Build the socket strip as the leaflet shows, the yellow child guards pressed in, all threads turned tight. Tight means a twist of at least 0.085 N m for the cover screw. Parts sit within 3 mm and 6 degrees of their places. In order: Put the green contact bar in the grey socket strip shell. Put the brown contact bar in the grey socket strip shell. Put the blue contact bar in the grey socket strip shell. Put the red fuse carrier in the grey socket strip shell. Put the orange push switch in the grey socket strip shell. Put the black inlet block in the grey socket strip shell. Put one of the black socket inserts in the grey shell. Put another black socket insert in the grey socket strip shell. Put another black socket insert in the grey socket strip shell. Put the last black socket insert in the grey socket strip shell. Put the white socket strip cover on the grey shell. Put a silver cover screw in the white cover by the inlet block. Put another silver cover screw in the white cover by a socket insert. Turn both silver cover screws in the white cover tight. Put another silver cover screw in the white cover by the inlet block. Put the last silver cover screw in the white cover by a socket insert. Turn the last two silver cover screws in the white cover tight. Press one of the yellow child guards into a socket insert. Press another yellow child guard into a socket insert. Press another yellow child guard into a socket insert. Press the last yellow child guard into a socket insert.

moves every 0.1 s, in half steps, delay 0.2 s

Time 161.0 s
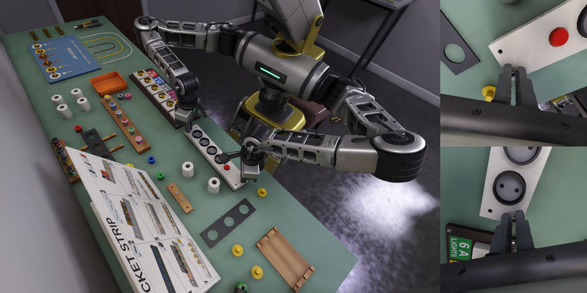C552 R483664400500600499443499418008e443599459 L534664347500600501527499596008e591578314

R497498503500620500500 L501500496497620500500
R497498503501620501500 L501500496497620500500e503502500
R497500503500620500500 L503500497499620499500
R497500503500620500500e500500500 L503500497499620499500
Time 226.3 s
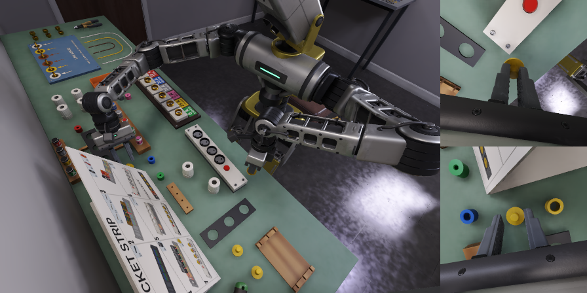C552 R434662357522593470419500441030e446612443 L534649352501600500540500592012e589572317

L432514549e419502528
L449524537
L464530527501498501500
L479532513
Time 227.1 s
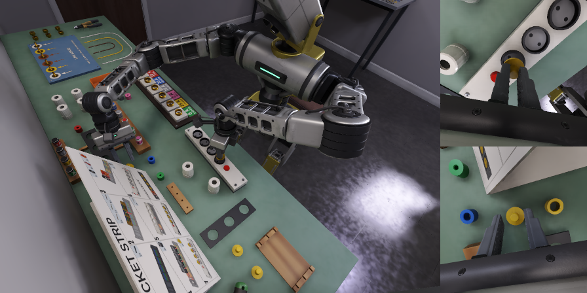C552 R434662357522593470419500441030e446612443 L514657366500600501539499592012e566576324

hold
L500502500500502500500
L500506500
L500510500501502501500
L500510500
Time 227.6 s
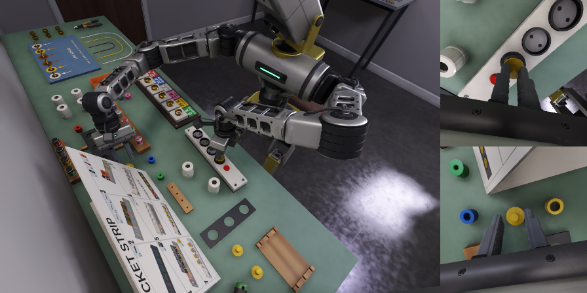C552 R434662358522593470419500441030e446612443 L514658366500600501539499592012e566576324

L500510500
L500512500
L500512500
hold
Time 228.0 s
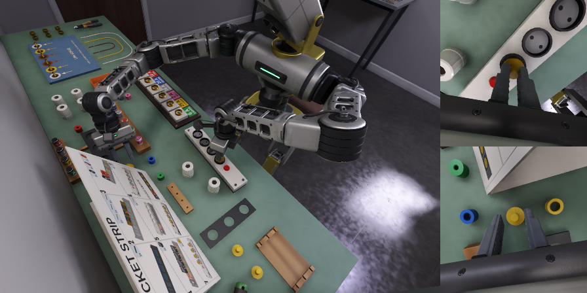C552 R434662358522593470419500441030e446612443 L514660366499600501540499592012e565577323

hold
hold
L500506500
L500510500
L500514500
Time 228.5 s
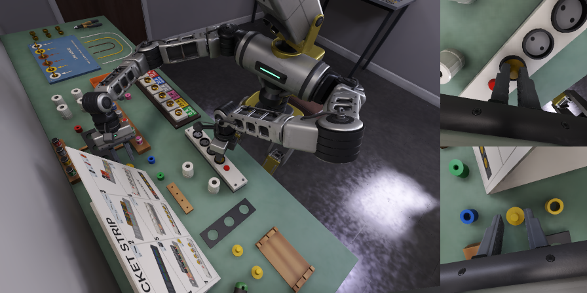C552 R434662358522593470419500441030e446612443 L514661366499600501540499592012e565578323

L500520500
L500524500
L501526501
L501530501
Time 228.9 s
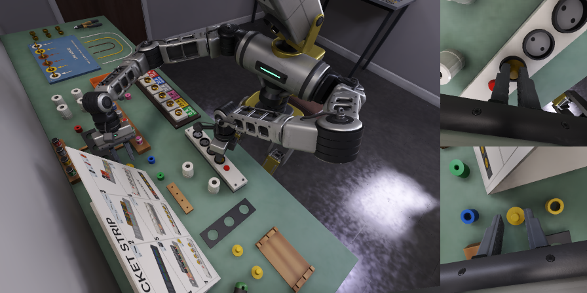C552 R435662358522593470419500441030e446612443 L514662366499600501540500592012e565578324

L501534501
hold
hold
L503522500
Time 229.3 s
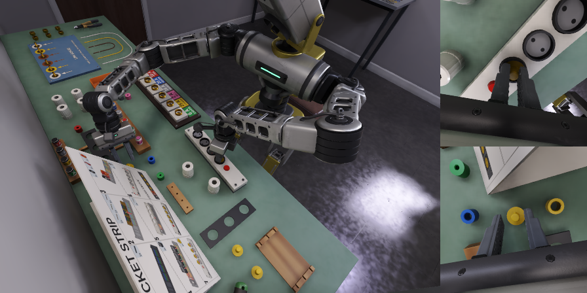C552 R435662358522593470419500441030e446612443 L514662366499600501540500592012e565579323

L503514500
L503506500e499496501
L503500500
L501498501
hold
